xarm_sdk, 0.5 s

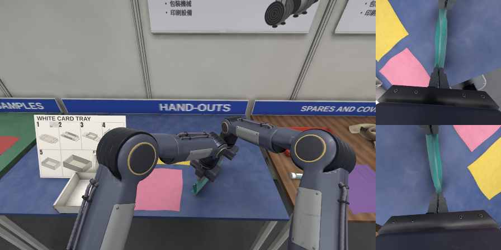R 611 -143 888, 11 13 -99, 63 76 17, 2. L 505 -54 887, 10 14 -98, -63 -76 -17, 2. Base. Camera 61 -1 1511, 80 0 -61, 0 -100 0
right.set_servo_cartesian([610.7, -143.3, 887.7, 170.2, 0.4, 140.0])
right.set_gripper_position(17)
left.set_servo_cartesian([504.6, -54.5, 887.1, -170.1, 0.6, -39.8])
left.set_gripper_position(16)
base.move(0.0, 0.0, 0.0)

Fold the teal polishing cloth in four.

right.set_servo_cartesian([590.5, -168.3, 868.3, 158.3, 0.3, 139.9])
right.set_gripper_position(0)
left.set_servo_cartesian([484.8, -78.4, 867.8, -158.2, 0.4, -39.7])
left.set_gripper_position(0)
base.move(0.1, -0.2, 0.0)
